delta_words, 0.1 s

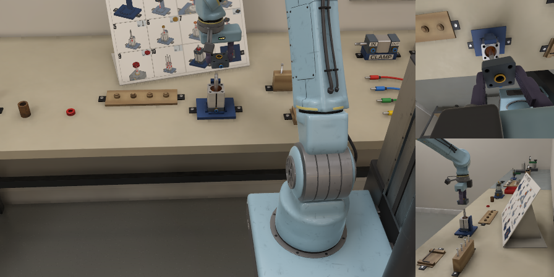R 13 723 1158, 1 100 0, 99 -1 17, 46. Camera 901, 1 66 75, 100 -1 0

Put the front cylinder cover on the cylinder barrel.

R left 6 down 11 away 1 cw 6 close 10
